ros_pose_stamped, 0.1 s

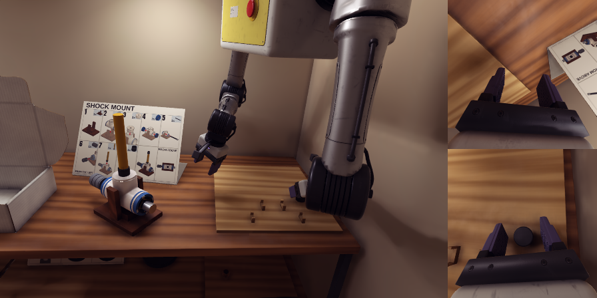R 203 25 46, 7 77 -64, 100 -10 0, 61. L -118 150 129, -18 28 -94, -50 80 34, 60. Base. Camera -355 -631 539, 33 86 -39, 94 -34 6
right_pose: {position: {x: 0.2033, y: 0.0252, z: 0.0456}, orientation: {x: -0.670, y: -0.609, z: -0.315, w: 0.285}}
right_gripper: {position: 0.0607}
left_pose: {position: {x: -0.1176, y: 0.1498, z: 0.1292}, orientation: {x: 0.272, y: -0.947, z: -0.163, w: 0.047}}
left_gripper: {position: 0.0602}
base: {forward: 0.0000, left: 0.0000, turn_left: 0.000}

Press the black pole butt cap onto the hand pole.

right_pose: {position: {x: 0.2031, y: 0.0249, z: 0.0457}, orientation: {x: -0.670, y: -0.609, z: -0.315, w: 0.285}}
right_gripper: {position: 0.0207}
left_pose: {position: {x: -0.1176, y: 0.1497, z: 0.1292}, orientation: {x: 0.272, y: -0.947, z: -0.163, w: 0.047}}
base: {forward: -0.0001, left: 0.0001, turn_left: 0.000}
